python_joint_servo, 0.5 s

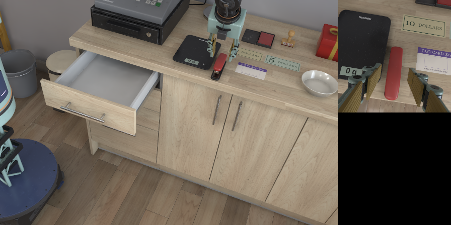R joints -23 54 77 28 45 92, 886 488 1008, -1 36 -93, 100 3 0, 62. Torso joints 221. Camera 1060 -704 1844, -21 67 -71, 93 37 7
arm.servo_j([-0.403, 0.936, 1.350, 0.496, 0.779, 1.598])
arm.gripper.move(0.062)
torso.move(0.221)

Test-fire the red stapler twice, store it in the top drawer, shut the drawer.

arm.servo_j([-0.408, 0.961, 1.351, 0.516, 0.753, 1.579])
